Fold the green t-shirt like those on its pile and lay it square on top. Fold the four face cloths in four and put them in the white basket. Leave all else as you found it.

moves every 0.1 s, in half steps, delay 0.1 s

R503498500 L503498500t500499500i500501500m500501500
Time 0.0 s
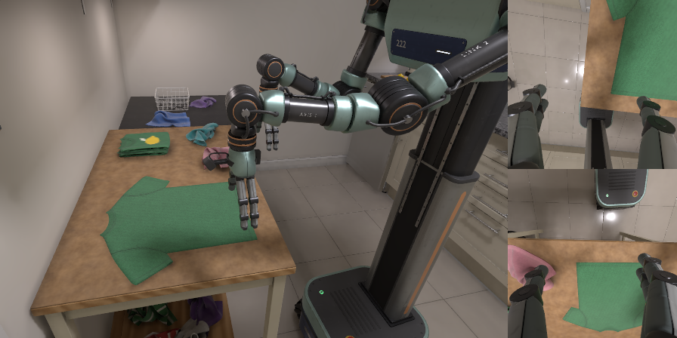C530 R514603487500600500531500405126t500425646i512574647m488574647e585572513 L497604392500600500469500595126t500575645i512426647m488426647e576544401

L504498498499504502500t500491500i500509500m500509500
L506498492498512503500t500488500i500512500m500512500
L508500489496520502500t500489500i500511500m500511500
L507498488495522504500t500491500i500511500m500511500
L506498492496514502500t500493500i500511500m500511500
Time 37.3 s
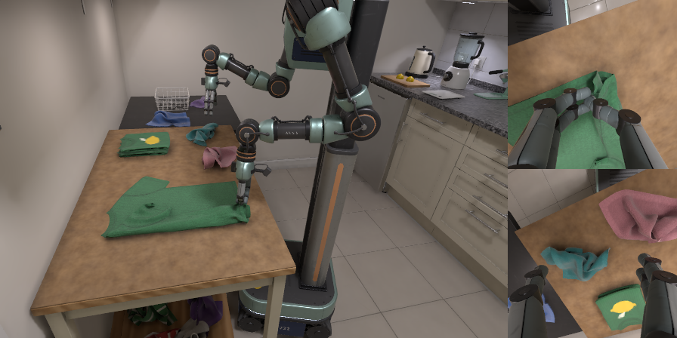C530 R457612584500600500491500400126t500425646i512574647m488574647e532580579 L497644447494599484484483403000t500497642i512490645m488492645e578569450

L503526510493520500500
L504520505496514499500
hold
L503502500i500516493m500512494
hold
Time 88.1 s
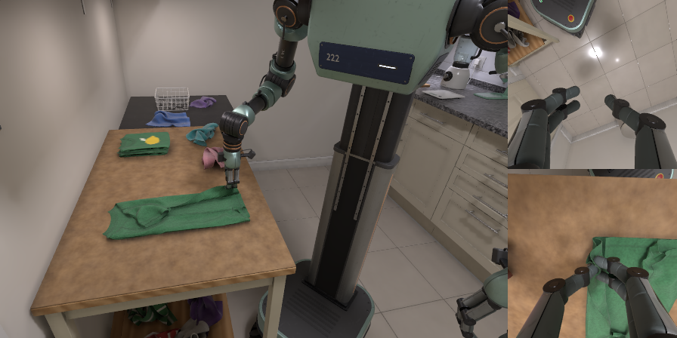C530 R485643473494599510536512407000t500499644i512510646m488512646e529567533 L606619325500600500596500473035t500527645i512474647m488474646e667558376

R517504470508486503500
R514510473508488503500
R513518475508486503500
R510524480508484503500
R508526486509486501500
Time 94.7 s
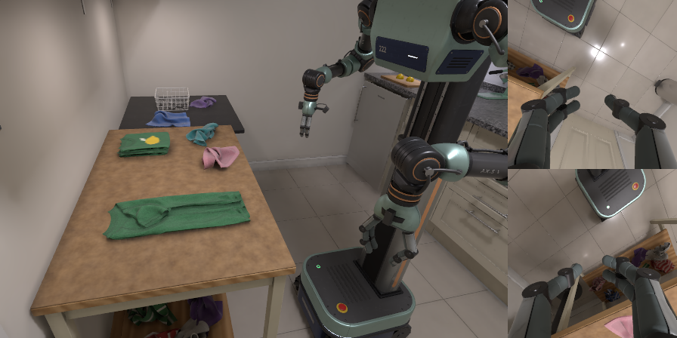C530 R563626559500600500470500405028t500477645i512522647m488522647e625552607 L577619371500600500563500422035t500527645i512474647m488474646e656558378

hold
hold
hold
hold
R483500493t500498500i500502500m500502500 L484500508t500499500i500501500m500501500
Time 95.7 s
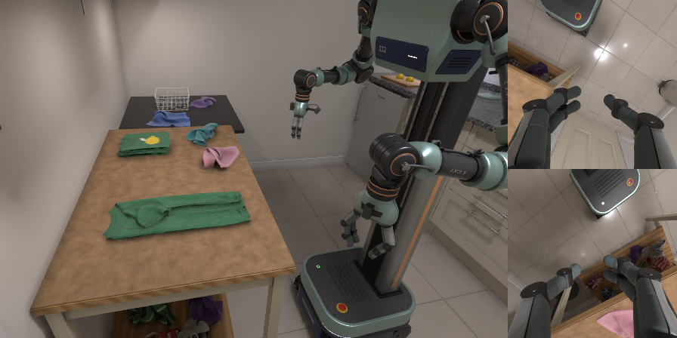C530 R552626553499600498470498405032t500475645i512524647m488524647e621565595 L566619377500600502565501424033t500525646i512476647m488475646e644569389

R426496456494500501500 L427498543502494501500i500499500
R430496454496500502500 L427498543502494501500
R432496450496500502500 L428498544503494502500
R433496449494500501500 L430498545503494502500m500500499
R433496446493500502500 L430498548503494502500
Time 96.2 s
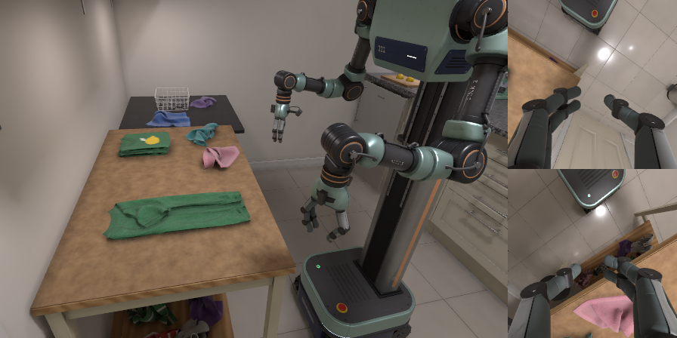C530 R531626540499600493470493405032t500475645i512524647m488524647e606578572 L545619389499600504569504428033t500526645i512476646m488475647e621576407

R434496444495500504500 L431498551503494502500
R437496444493498502500 L434498553504492501500
R442494443494502501500 L440498555504490501500
R447492444494514498500 L447498555506484502500
R452492443494524495500 L452496552506476502500
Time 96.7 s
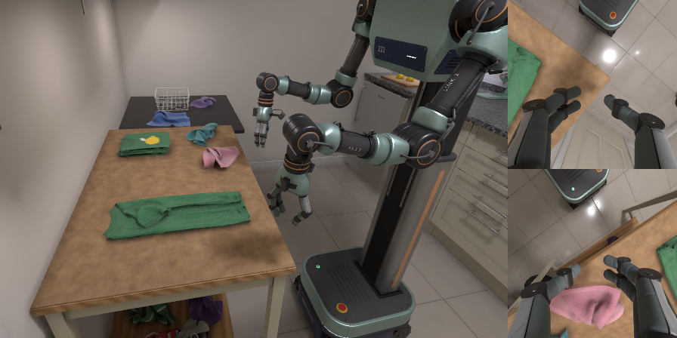C530 R513626525498599487470487405032t500475645i512524647m488524647e590580553 L526619403498600508574506433033t500526645i512476646m488475646e603573420

R457492444494530495500 L459496547507470500500
R461490442493532492500 L463496544510468500500
R465486440493534492500 L465494544510468500500
R469484438495534494500 L467492542510468500500
R472484437495532494500 L469492542510468500500
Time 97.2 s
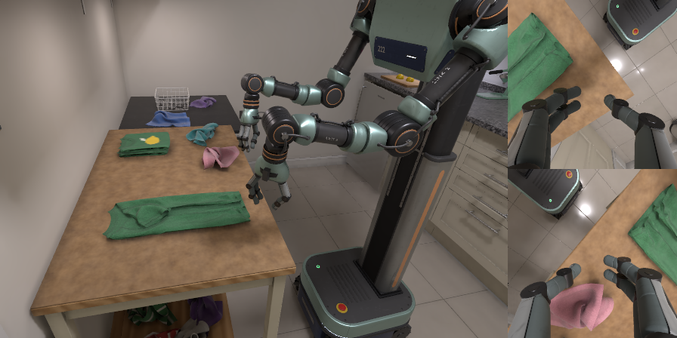C530 R500623508500598481444485418032t500475645i512524647m488524647e577576539 L513618416496599515589511456033t500526645i512476646m488475646e593569426

R474482434493532492500 L472492542510468500500
R476480431493532492500 L474492543510468500500
R478480429493532492500 L474490543510468500500
R482480430493532492500 L478490541510468500500
R486478431493532492500 L483490540508468499500
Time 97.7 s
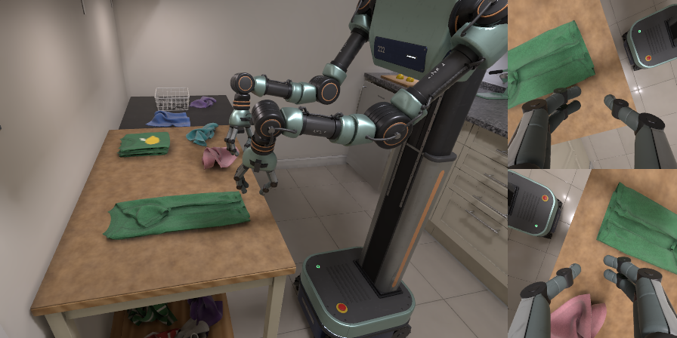C530 R493619489501597476421486440032t500475645i512524647m488524647e568569527 L505617428491597522598512486033t500526645i512476646m488475646e588565431

R492482442495526494500 L488492533507474500500
R497486460495520496500 L493494522504482501500
R500492480 L499496512503490500500
L501496506
hold
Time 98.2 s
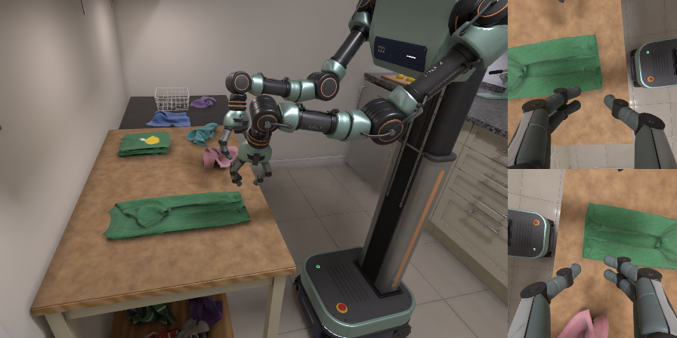C530 R490615476500596472410488458032t500475645i512524647m488524647e565565520 L501615436486596525599512508033t500526645i512476646m488475646e588565435

R503498502500500500500
L503500500
R502506501e496506499 L503506500e497506498
R502520501e496520499 L503520500e497520498
R502536501e497534500 L503534500e497534498
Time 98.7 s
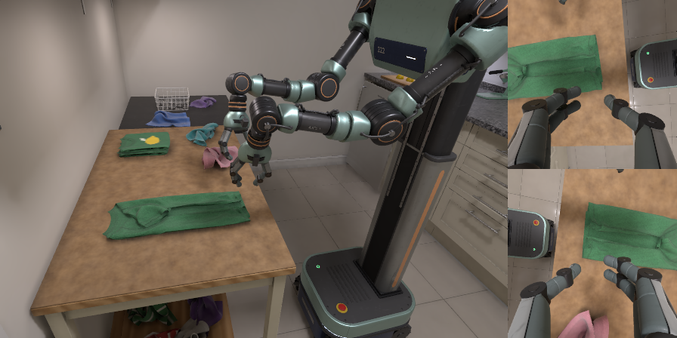C530 R490617476500596472410488458032t500475645i512524647m488524647e565565520 L501617436486596525599512508033t500526645i512476646m488475646e588565435

R502546501e497540500 L503546500e497540498
R503552500e497542500 L502552501e498542496
R503546500e497540500 L502546501e497540498
R503538500e497540500 L503538500e497540498
R502534501e496538499 L503536500e497538498
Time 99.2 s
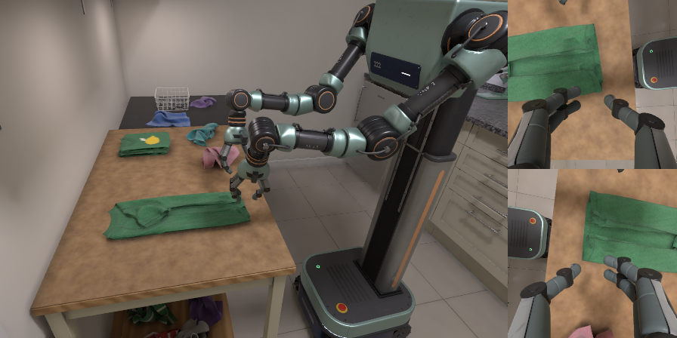C530 R490630476501596472410488458032t500475645i512524647m488524647e565577520 L501630436487596525599512508033t500526645i512476646m488475646e588577435

R502540501e496540499 L502540501e497540498
R502540501e497540500 L502540501e497540498
R502536501e497540500 L502536501e497540500
R503524500e497536498 L502524501e497536500
hold
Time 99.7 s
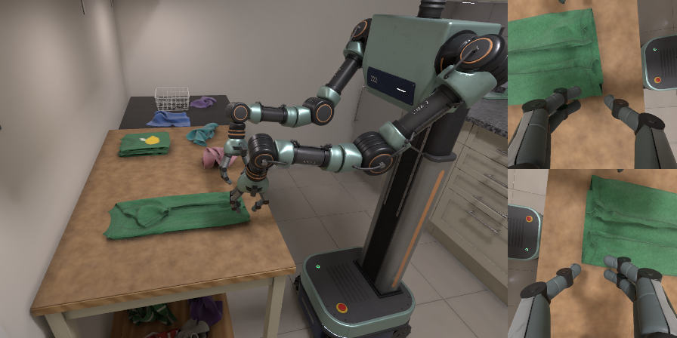C530 R490641476501596472410488458032t500475645i512524647m488524647e565588520 L501641436487596525599512508033t500526645i512476646m488475646e588588435

hold
R502498501
hold
L503500500
hold
R503504500 L502504501
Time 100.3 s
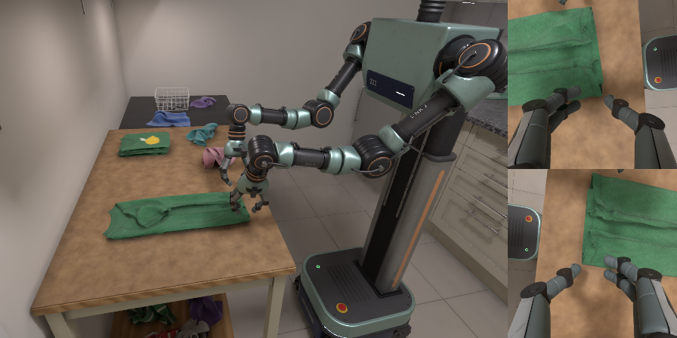C530 R490642476500596472410488458032t500475645i512524647m488524647e565591520 L501641436486596525599512508033t500526645i512476646m488475646e588591435

R504510498 L502512504
R506518495 L501518506
R506524492 L500524507
R506528492 L500528507
R505526494 L500526507
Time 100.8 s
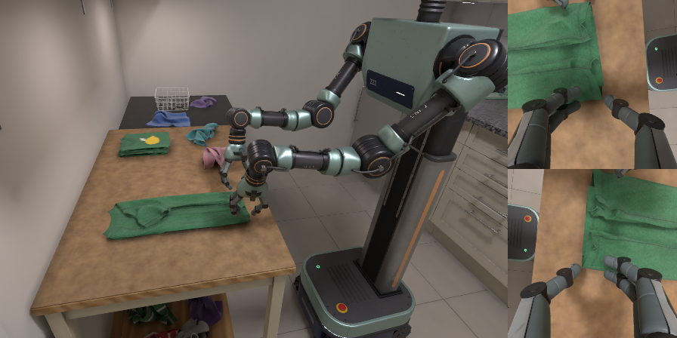C530 R491646475501596472410488458032t500475645i512524647m488524647e565591520 L501646437487596525599512508033t500526645i512476646m488475646e588591435

R505522494 L501520506
R504514495 L504516505
R504506498 L503508502
hold
hold
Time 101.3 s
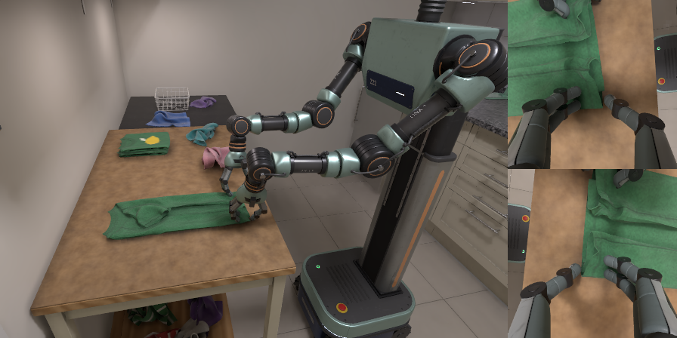C530 R491651473501596472410488458032t500475645i512524647m488524647e565591519 L501651438487596525599512508033t500526645i512476646m488475646e588591435

hold
hold
hold
R503498500
L502498501
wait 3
R503502500 L502502501
R501504498 L502504501
R501504498 L500504503
R501504498
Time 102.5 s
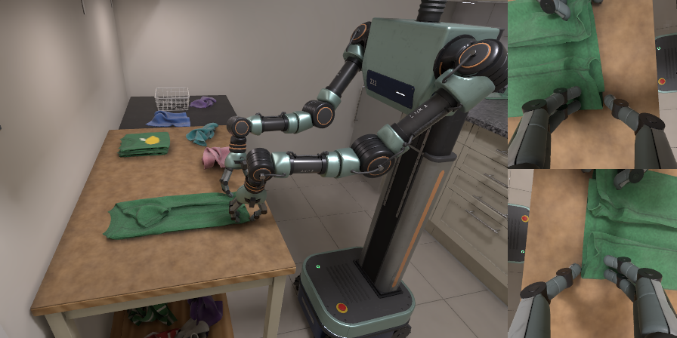C530 R491652473500596472410488458032t500474645i512524647m488524646e565591519 L501652438487596525599512508033t500526645i512476646m488475646e587590435

hold
Rm500501500
hold
R503506500 L502506501t500500501
R503504500t500500501
hold
Lt500500501
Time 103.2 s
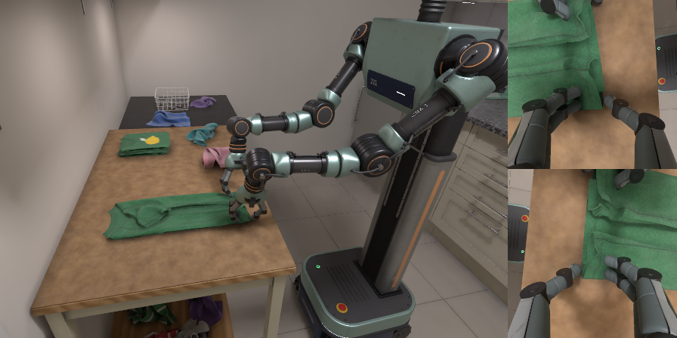C530 R491652473500596472410488458032t500475645i512524647m488525646e565590519 L501652438487596525599512508033t500526645i512476646m488475646e587590435

hold
Rm500501501
hold
Rt500505500i500495500m500496500 L500506503t500494500i500504500m500504500
Rm500495500
Rt500505500i500495500m500494500 L502504501500500503500i500504500
Rt500506500i500495500m500495500 Lt500493499i500504500m500504500
Rt500506500i500495500m500494500 Lt500494499i500504500m500504500
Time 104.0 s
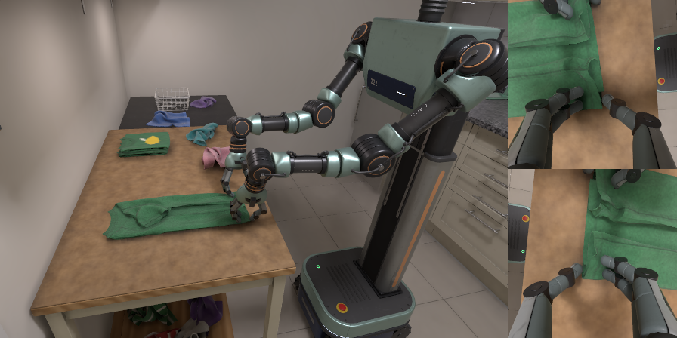C530 R492652473501596472410488458026t500477646i512519647m488521647e565590519 L501652438487596525599512508027t500523646i512480646m488479646e587590435

Rt500506500i500495500m500494500 Lt500494499i500504500m500504500
Rt500507500i500495500m500493500 Lt500495500i500504500m500504500
Rt500506499i500495500m500493499 Lt500495500i500504500m500504500
R504504501500500500500t500506499i500495500m500498499 L499504502t500495500i500504500m500504500
R504506501t500506500i500494500m500498499 L499504502t500494499i500504500m500504500
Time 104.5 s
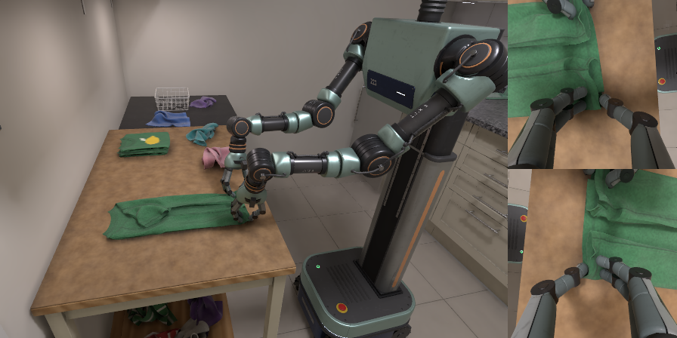C530 R491652472500596471410487458012t500486646i512513647m488518648e565590519 L501652438486596525599512508017t500519646i512485646m488484646e587590435

Rt500505500i500494500 Lt500493499i500504500m500504500
R504506501t500505500i500494500m500499500 Li500505500m500504500
Rt500506500i500494500 Lt500495500i500505500m500504500
Rt500506499i500493499 Lt500495500i500505500m500505500
Rt500507499i500493499 Lt500495500i500505500
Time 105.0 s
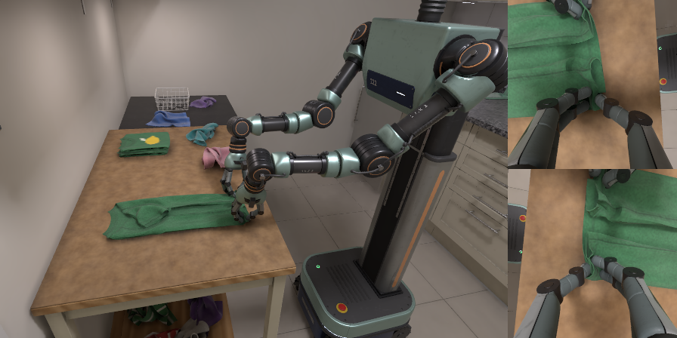C530 R491652472499596471410487458004t500491647i512507648m488518647e565591519 L500652438486596525599513508005t500512646i512491647m488489647e587590435

Rt500503498i500496498 L504504501t500495500i500505500m500505500
Rt500512494i500489494m500491497 L504506501t500495500i500505500m500506500
Rt500522488i500480490m500483494 Lt500495500i500505500m500501500
Rt500529482i500475486m500477490 Lt500494500i500505500
L506508502t500495498i500504498m500505498
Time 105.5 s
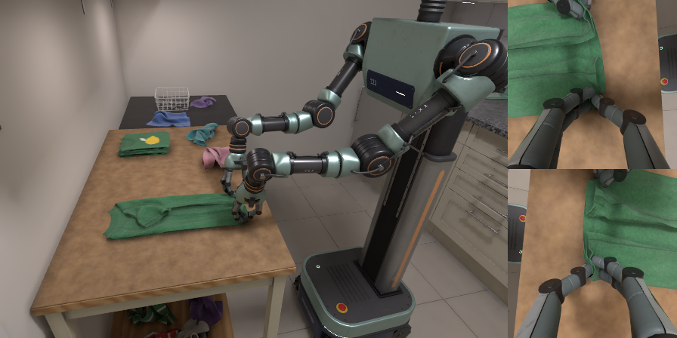C530 R491652472499596471410487459000t500494646i512507648m488515646e565591519 L500652438485596525599513508000t500507646i512496647m488491647e587591435

Rm500481492 Lt500485492i500512494m500514495
R503506502m500483493 L504506501t500476485i500519489m500522490
Lt500474482i500520488m500525488
R506506502 Lt500475483
Lt500476484
L506506502i500517490
hold
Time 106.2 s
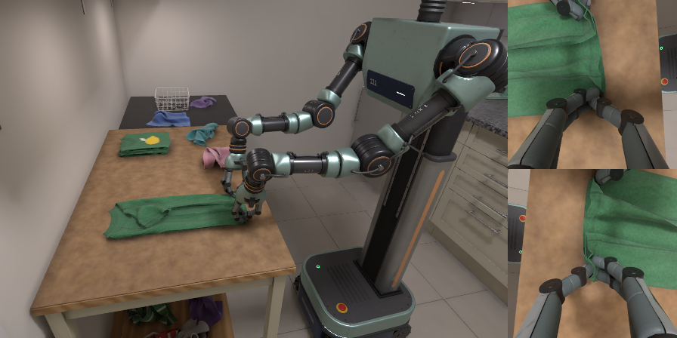C530 R491652472499596471410487458000t500494645i512507648m488512645e565591519 L500652438485596525599513508000t500503644i512502645m488492646e587590435

hold
hold
L506508502
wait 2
R502502501 L504502501
R497496500 L500496500501500496500
R493486500502500497500 L494486498
R490478497 L490476497
R488474496t500522487i500478489m500489495 L485474497
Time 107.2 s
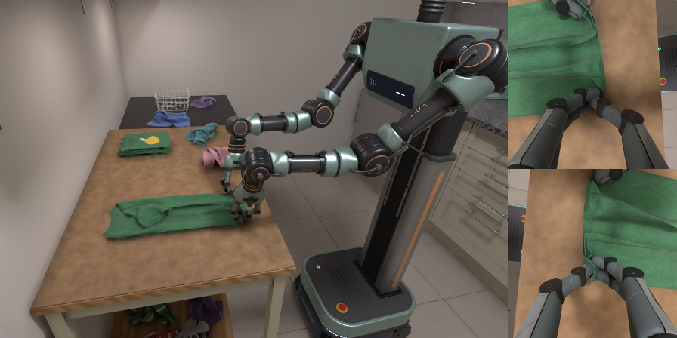C530 R490651472500596472410488458000t500494645i512507648m488511645e564589518 L499651438487596525599512508000t500502644i512503645m488492646e586589435

R485472497t500516492i500483493m500493498 L485474497
R487480498t500513494i500485494m500496499 L491480496
R491486499 L492484497
R498492499
hold
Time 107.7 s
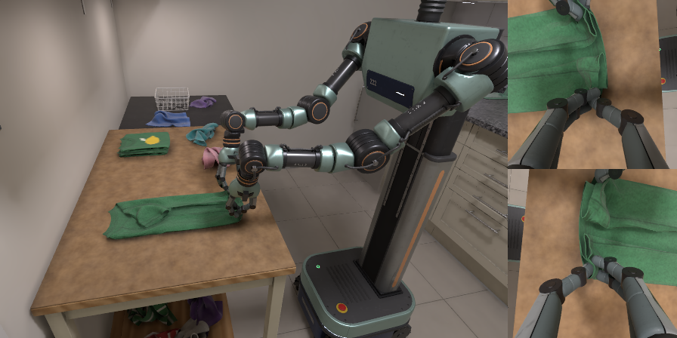C530 R486646471501596472410489458000t500494646i512507648m488512645e560586518 L495645437487596525599511508000t500502644i512503644m488493646e582586434

hold
hold
R502498501 L502498501
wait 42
R497492500 L498492499
R493488500 L494488498
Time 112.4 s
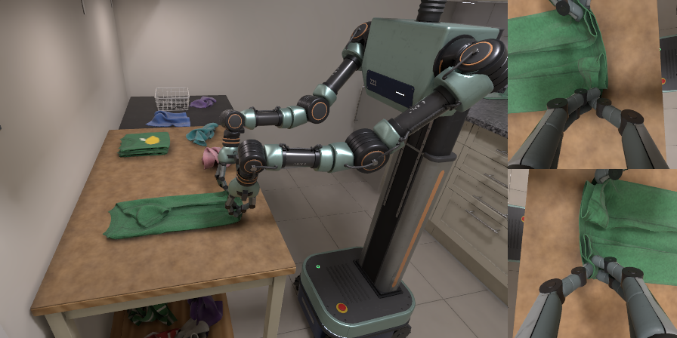C530 R486645471501596472410489458000t500494646i512507648m488512645e559586518 L495645437487596525599511508000t500502644i512503644m488493646e582586434

R488482499 L488482496
R487480498 L485480494
R482476497499502502500 L485476494
R484478498 L485476494
R488480499 L488480496
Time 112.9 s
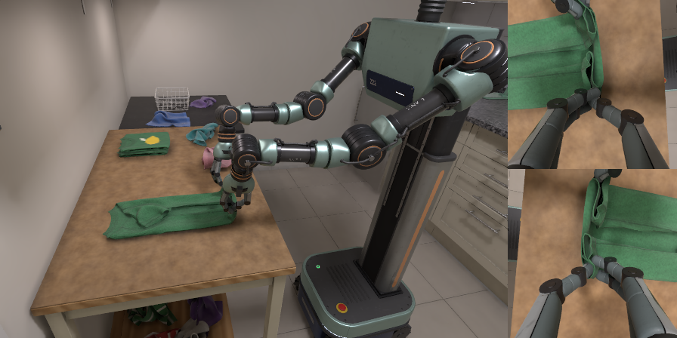C530 R481641470500596472409488459000t500494646i512507648m488512645e556582517 L491641436487596525599511508000t500502644i512503644m488493646e578582432

R491484499 L492486497
L498492499
L502496501
hold
hold
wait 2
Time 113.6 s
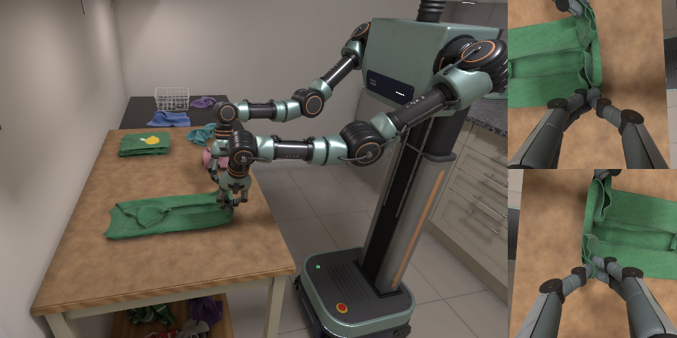C530 R479639470500596472410488459000t500494646i512507648m488512645e553580517 L489638435487596525599511508000t500502644i512503644m488493646e576579431

B503500500
B510500500
B519499500
B529499500
B537499500
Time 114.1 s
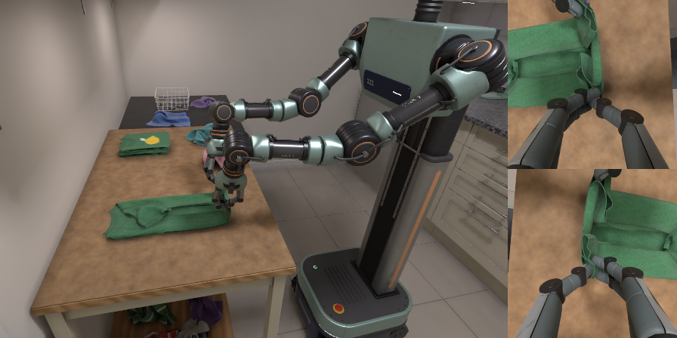C530 R475638468500596472410488459000t500494646i512507648m488512645e549580516 L484638434486596525599512508000t500502644i512503644m488493646e572579430

B544499500
B550499500
B553499500
B555498500
B557498500
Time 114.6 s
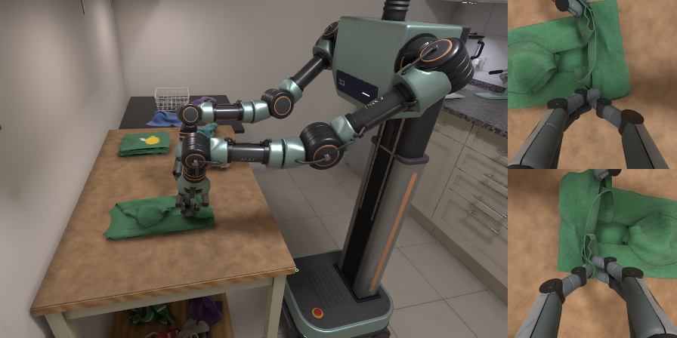C530 R448639462500596472410488459000t500494646i512507648m488512645e525580510 L458638427487596525599511508000t500502644i512503644m488493646e548579424

B554498500
B552499500
B547499501
B541499501
B535499500
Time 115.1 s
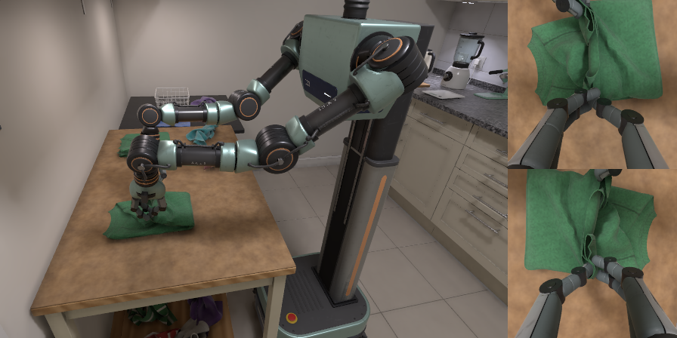C530 R420639455500596472410488459000t500494646i512507648m488512645e497580503 L429639420487596525599511508000t500502644i512503644m488493646e519579417

B526499500
B517499500
R506494502499500502500
R506494502
hold
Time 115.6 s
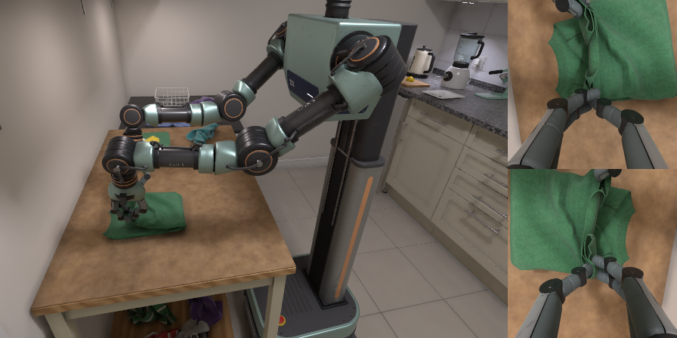C530 R410639453500596471410488459000t500494646i512507648m488512645e485581500 L419639418487596525599511508000t500502644i512503644m488493646e507580415

hold
hold
hold
hold
hold
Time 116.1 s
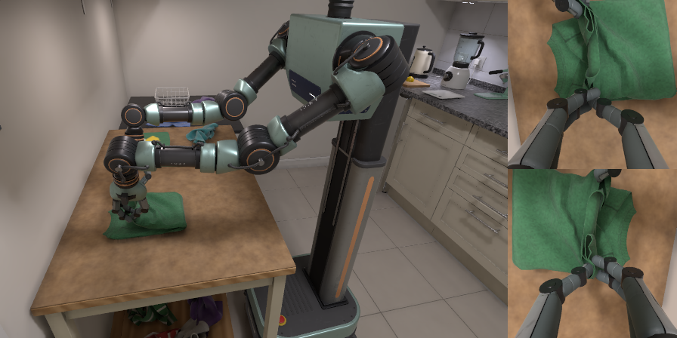C530 R410639453500596471410488459000t500494646i512507648m488512645e485580501 L420639418487596525599511508000t500502644i512503644m488493646e507579414

hold
hold
hold
R497500500 L497500500
R492504501499500502500 L491504499500500503500
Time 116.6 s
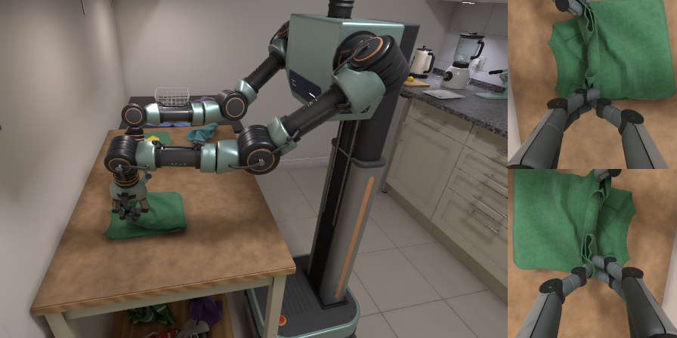C530 R411639453500596471410488459000t500494646i512507648m488512645e485580501 L420638418487596525599511508000t500502644i512503644m488493646e507579414

R486508499498500503500 L488508496499500504500
R484512498499500504500 L485512497499500504500
R484514498499500504500 L485514497499500504500
R487518498 L486516495499500504500
R487520498498500503500 L488520496499500504500
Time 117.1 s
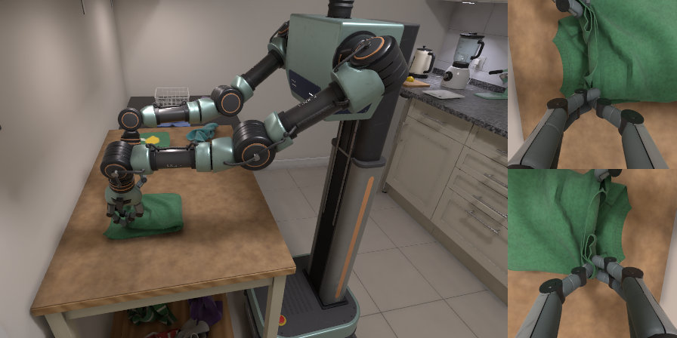C530 R406642452498595470410485459000t500494646i512507648m488512645e481577501 L415642417484596525599515508000t500502644i512503644m488493646e504576413

R491520499 L491520496499500504500
R497514500499500504500 L497514498
R499508502 L500508500500500503500
L503502500
R502498501
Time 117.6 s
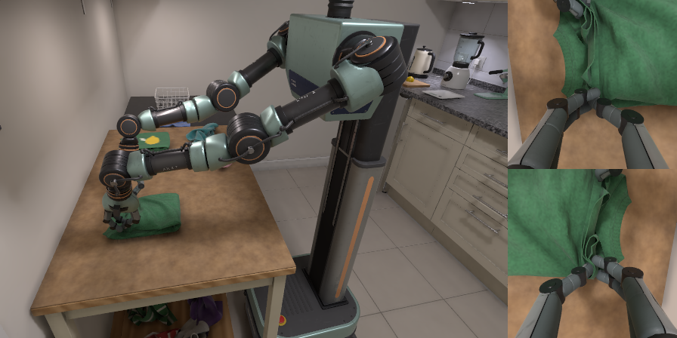C530 R403647452495595470410483459000t500494646i512507648m488512645e478572501 L413647417481595525598517508000t500502644i512503644m488493646e501570411

hold
hold
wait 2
R506496502 L506496502
R508496503 L509496501
hold
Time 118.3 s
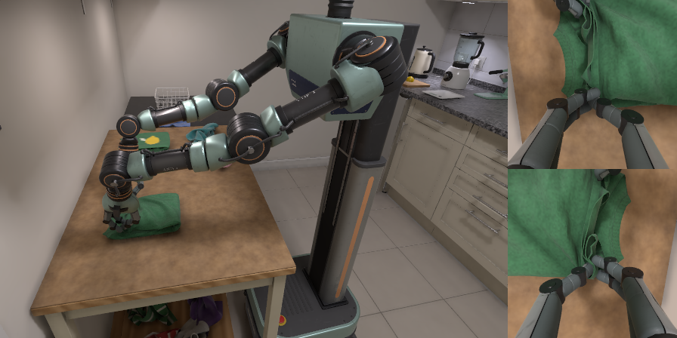C530 R403647452495595470410482459000t500494646i512507648m488512645e477572501 L413647417481595525598517508000t500502644i512503644m488493646e501570411

hold
R504496501
hold
R502496501t500511494i500488494m500496498 L502496501499500502500t500480487i500512492m500519490
R500496500499500502500t500499498i500499497m500502500 L500496500t500496495i500497498m500506496
R497496500498500503500t500486500i500511498m500509501 L498496499499500504500t500515501i500486501m500490500
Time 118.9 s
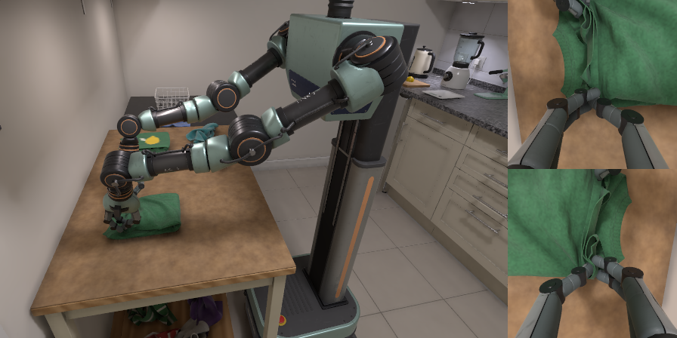C530 R403647452495595470410483459000t500494646i512507648m488512645e478572501 L413647417481595525598518508000t500502644i512503644m488493646e501572411

R497496500496500505500t500482500i500515499m500510501 L497496498498500506500t500521502i500480502m500484501
R496496499498498506500t500482500i500517499m500509501 L497496498499500504500t500523503m500482501
R498496499499498504500t500491500i500510500 L497496500499500504500t500514501i500484502m500489500
R496496499498500503500i500504500 L498496499499500504500t500505500m500496500
R497496500498500503500 L498496499499500504500
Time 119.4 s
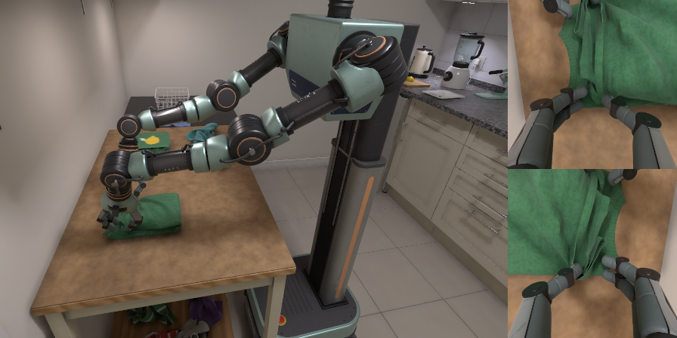C530 R401647451492594468412478459029t500476645i512523646m488522646e477572501 L411647416477594524597522508027t500524646i512483646m488477647e501572411

R499496502498500503500 L498496499499500504500t500499500
hold
hold
R504496501
hold
R501496498499500504500 L500496500500500503500
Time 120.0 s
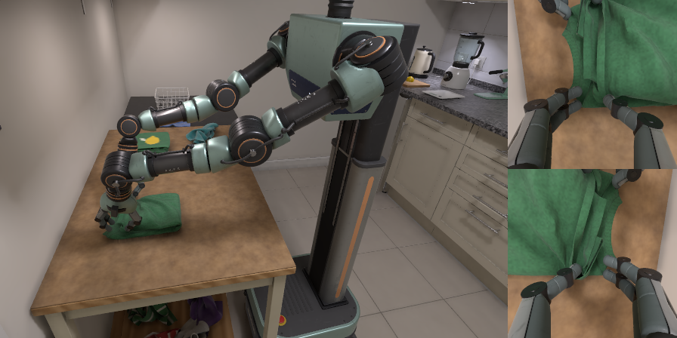C530 R400647451490594466412476459030t500476645i512524646m488523647e477572501 L410647416475594523597524508031t500525646i512477647m488477647e502572411

R495496496499500509500 L496496499501500508500
R488496493496500512500 L487496498499500514500
R479496492493500517500 L477496498499500519500
R474496491491500519500 L472494497499500519500
R473496493493502517500 L472494494499500519500
